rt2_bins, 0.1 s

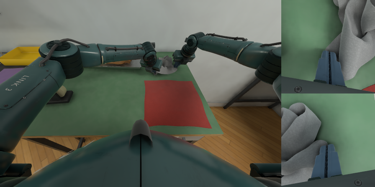R 680 -235 836, 38 11 -92, 9 -99 -8, 2. L 625 -80 837, 48 -25 -84, -46 -89 0, 1. Base. Head 0 50. Camera 105 0 1228, 64 0 -76, 0 -100 0

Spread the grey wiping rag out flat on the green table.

0 128 128 132 126 128 127 255 128 128 132 129 128 130 253 128 128 128 128 128
